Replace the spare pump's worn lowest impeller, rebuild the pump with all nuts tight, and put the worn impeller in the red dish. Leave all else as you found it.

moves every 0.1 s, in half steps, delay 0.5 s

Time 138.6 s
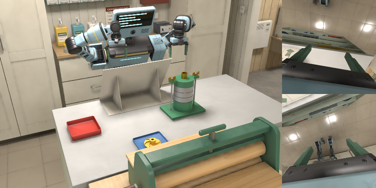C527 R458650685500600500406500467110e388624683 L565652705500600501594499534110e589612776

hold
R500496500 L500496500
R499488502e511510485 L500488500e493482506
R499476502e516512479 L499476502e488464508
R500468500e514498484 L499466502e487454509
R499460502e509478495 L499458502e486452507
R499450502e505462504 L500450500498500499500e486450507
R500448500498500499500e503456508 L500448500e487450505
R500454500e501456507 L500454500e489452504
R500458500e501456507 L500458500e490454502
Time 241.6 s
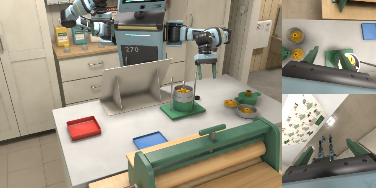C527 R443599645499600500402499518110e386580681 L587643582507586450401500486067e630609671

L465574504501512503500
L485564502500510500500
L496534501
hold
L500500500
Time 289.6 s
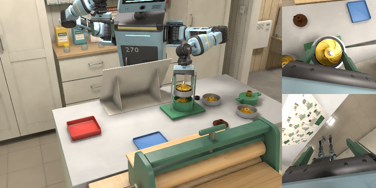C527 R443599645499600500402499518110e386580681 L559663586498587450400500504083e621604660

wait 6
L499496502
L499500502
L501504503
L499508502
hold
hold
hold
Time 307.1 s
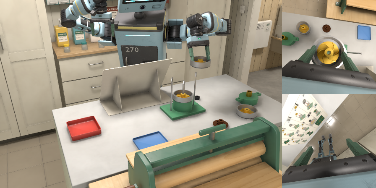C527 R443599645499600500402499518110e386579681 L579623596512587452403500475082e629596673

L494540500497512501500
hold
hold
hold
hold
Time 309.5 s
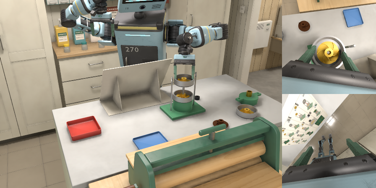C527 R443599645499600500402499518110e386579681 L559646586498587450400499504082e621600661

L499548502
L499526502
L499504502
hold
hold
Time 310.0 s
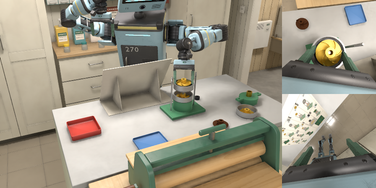C527 R443599645499600500402499518110e386579681 L559655586497587450400499504082e621602661

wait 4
L499476502
L499454502
L499442502e502476507
L500444500e497474503
L500454500
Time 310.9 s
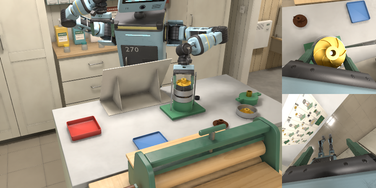C527 R443599645499600500402499518110e386579681 L559660586497587450400499504082e621604660

L500466500
L499476502
L499476502
hold
L499490502
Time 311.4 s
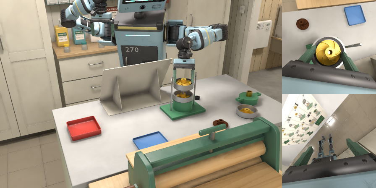C527 R443599645500600500402499518110e386580681 L559650586498587451400500504082e621600661

hold
hold
hold
hold
hold
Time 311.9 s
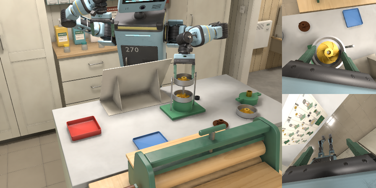C527 R443599645499600500402499518110e386579681 L559645586497587450400499504082e621598661

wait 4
L499500502
L501508503
L501510503
L499510502
L497526501
L499546502
L500554500
L500544500
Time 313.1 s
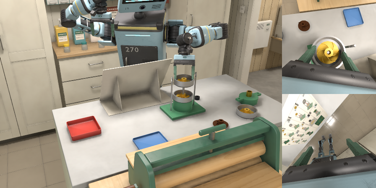C527 R443599645500600500402499518110e386579681 L559647586498587451400500504082e621599661

L499524502
hold
L499494504
hold
hold
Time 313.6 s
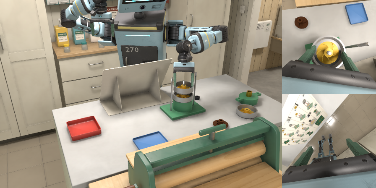C527 R443599645499600500402499518110e386579681 L559658586498587450400499504082e621603660

hold
hold
hold
L499498502
L500500500
L499502502
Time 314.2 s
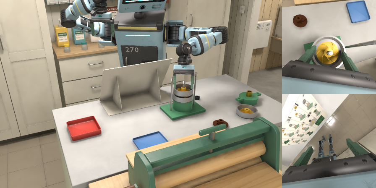C527 R443599645499600500402499518110e386579681 L559660586497587450400499504082e621604660

L499502502
L499504502e498494499
L499502502
L499502502
hold
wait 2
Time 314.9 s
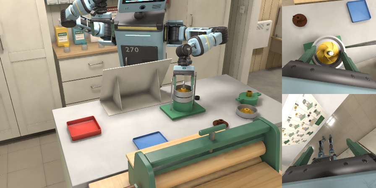C527 R443599645499600500402499518110e386579681 L559662586498587450400499504082e621605660

hold
hold
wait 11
L499500502500500500485
hold
hold
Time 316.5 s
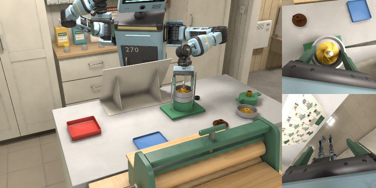C527 R443599645500600500402499518110e386580681 L559662586498587451400500504082e621604660

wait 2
L502484501
L503456499500498500500
L511430497498494499500
L524414497500488500500
L548418494500486500500
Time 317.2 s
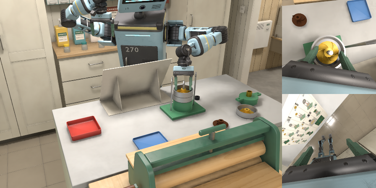C527 R443599645500600500402500518110e386580681 L559662586498587451400500504067e621604660

L573438489500488500500
L592468487500486500500e529502534
L603492486500486500500e530508537
L603512484500486500500e529516536
L603526484500486500500e526522531
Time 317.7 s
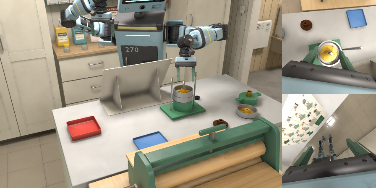C527 R443599645500600500402500518110e386579681 L563646586501587450400500498068e622600662

L601534485500486500500e521524527
L601540485500486500500e518524524
L598544487500486500500e515518519
L596546488499486497500
L594548487499486497500
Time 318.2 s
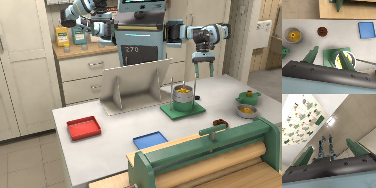C527 R443599645500600500402500518110e386579681 L589642582507587451401499486068e629601671

L595550485500486500500
L592554487500486500500
L588558487498488499500
L583564488498488499500
L579572489500486500500
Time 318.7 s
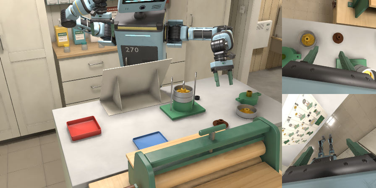C527 R443599645500600500402500518110e386580681 L616654578513587452404500473068e634607677

L559572491500486500500
L537570495500490500500e488510477
L518550497499494497500
L506520500
L500504500500498500500
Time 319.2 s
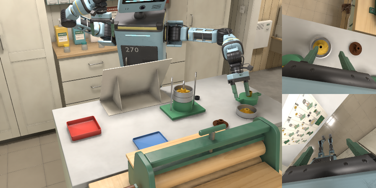C527 R443599645500600500402500518110e386580681 L640670575519587454408499461068e634612677

hold
hold
L500508500
L499520502
L499526502
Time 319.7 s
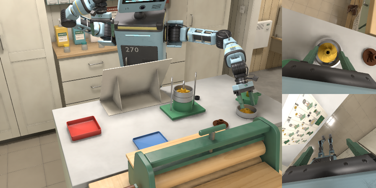C527 R443599645500600500402499518110e386579681 L647683574523586455411500455067e632615673

L500524500
L498516499
L498510499500500500524
L498502499
L500496500
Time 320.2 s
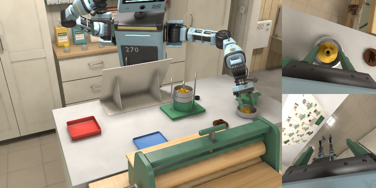C527 R443599645500600500402500518110e386579681 L647686574522587456411500455067e632615672

hold
hold
hold
hold
hold
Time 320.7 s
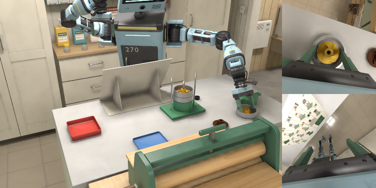C527 R443599645500600500402499518110e386579681 L647689574523587456411500455081e631616671

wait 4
L498472499500502500500
L496446501500504500500
L489416501497508501500
L479402506498510499500
L465396506498512499500
L452400506500512500500
L439406506500512500500e505476512
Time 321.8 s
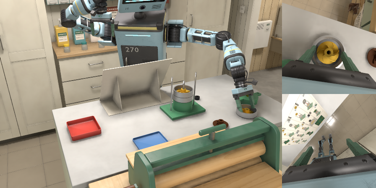C527 R443599645499600500402499518110e386580681 L647687574522587456411500455082e631616672

L431410508498514499500e503474509
L423418512498514499500
L416426514500512500500
L410432514497512501500
L406436513497514501500
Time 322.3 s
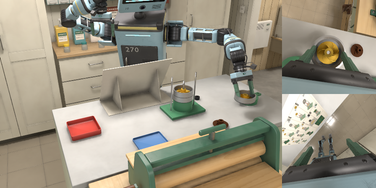C527 R443599645499600500402499518110e386579681 L640664575518587454407500463082e634611677

L403442514500514500500
L400444513500512500500
L399450515498512499500e481470481
L399454515498514499500
L398458517500514500500
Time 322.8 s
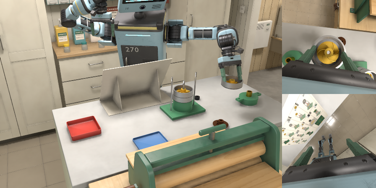C527 R443599645499600500402499518110e386579681 L620644578512587452403500474082e634606678

L396466518500512500500
L395476515497512501500e470472470
L395490515497514501500e468474469
L407516515500512500500e473484473
L422540515500512500500
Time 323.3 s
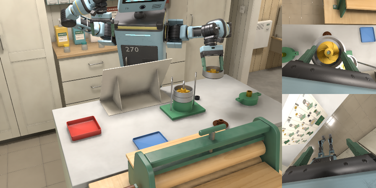C527 R443599645499600500402499518110e386579681 L594631581507587451401500486082e630599672

L449554509500510500500
L477558506500508500500
L493534502
L499508502
hold
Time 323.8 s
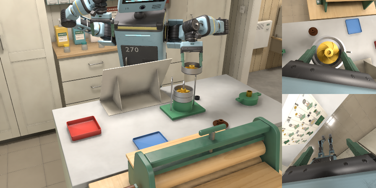C527 R443599645499600500402499518110e386579681 L566629585501587450400500498082e622594664

hold
hold
L501494503
hold
hold
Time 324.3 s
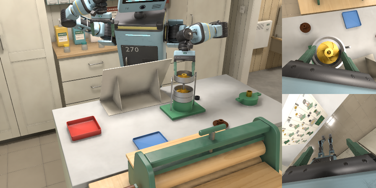C527 R443599645499600500402499518110e386579681 L559640586498587450400500504082e621597661

hold
hold
hold
hold
L499502502
L501508503
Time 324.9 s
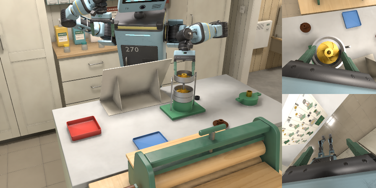C527 R443599645499600500402499518110e386579681 L559640586498587451400500504082e621597661

L501512503
L499510502
L499510502
L499510502
L499508502
L499508502
L501506503
L501508504
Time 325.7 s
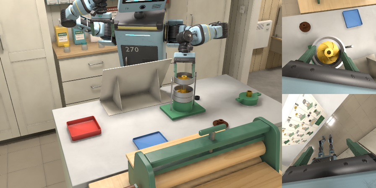C527 R443599645499600500402499518110e386579681 L559643586498587450400500504082e621598661

L499512504
L497520501
L498520499
L499518502
hold
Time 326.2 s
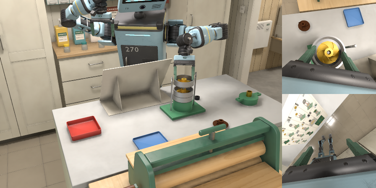C527 R443599645499600500402499518110e386579681 L559647586498587450400500504082e621600661

L499498502
hold
hold
hold
hold
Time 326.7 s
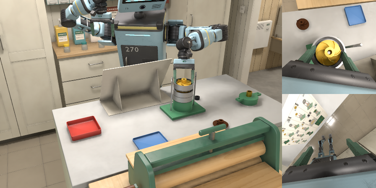C527 R443599645499600500402499518110e386579681 L559653586498587450400500504082e621602661

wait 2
L499480502
L500466500
L500464500e501482504
L499474502
L499476502
L499476502
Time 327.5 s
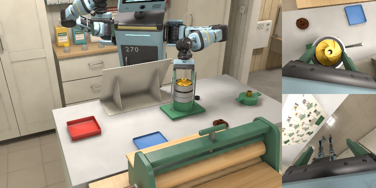C527 R443599645499600500402499518110e386579681 L559653586498587450400500504082e621602661

L499482502
hold
hold
hold
hold
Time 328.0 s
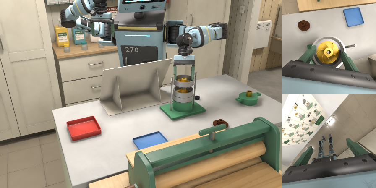C527 R443599645500600500402500518110e386580681 L559646586498587451400500504082e621599661

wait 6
L501496503
L501500504
L499504504
L499506502
L499506502
L499506502
L499510502
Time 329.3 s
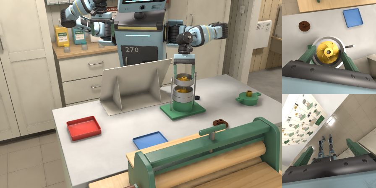C527 R443599645499600500402499518110e386579681 L559645586498587450400500504082e621599661

L500516500
L500518500
L500516500
L499506502
hold
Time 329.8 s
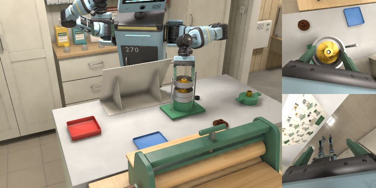C527 R443599645499600500402499518110e386579681 L559648586498587450400500504082e621600661

hold
L499494502
hold
hold
hold
